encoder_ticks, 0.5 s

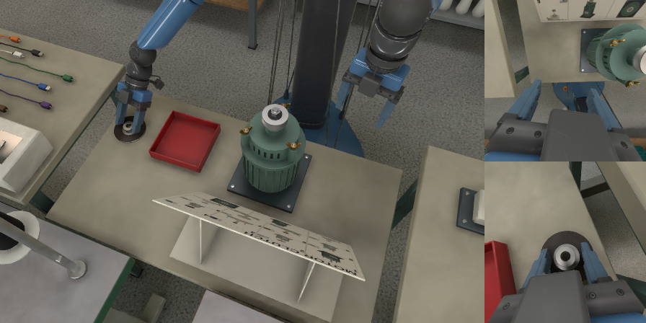R joints 60 13 34 61 -28 -91, 375 -543 26, 60 -22 -77, -34 -94 0, 54. L joints -20 3 114 0 -111 -2, 435 85 317, 10 -4 -99, -38 -93 0, 80. Torso joints 844. Base. Camera 938 -45 914, -49 -13 -86, -20 98 -3
2731,2194,2435,2744,1728,1009,54,1819,2079,3349,2051,786,2025,80,844,0,0,2048

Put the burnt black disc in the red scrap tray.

2731,2193,2438,2741,1727,1013,0,1819,2079,3349,2051,787,2025,80,844,0,0,2048
